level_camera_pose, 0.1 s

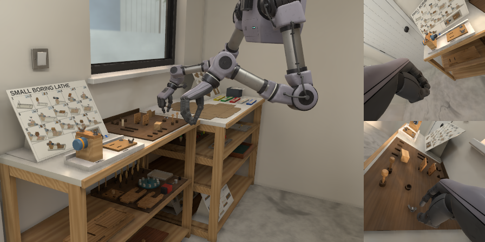R -79 437 1946, 3 100 5, -76 5 -64, 7, tips 15 31 124, 22 62 126, 5 44 75, -11 40 66, -27 38 60. L 48 280 1097, 4 99 -16, 100 -4 3, 0, tips 14 -41 123, 21 -51 125, 5 -50 125, -11 -51 122, -29 -52 109. Base. Camera 493, 1 25 97, 100 -4 0
R480609736503600505424505436007t500500500i500500500m500500500r500500500l500500500 L512570524504599484600496503000t500500500i500500500m500500500r500500500l500500500 B500500500

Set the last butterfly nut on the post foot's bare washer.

R481611735504600506423507437007l500500499 Lt501498499i500502499m500501500
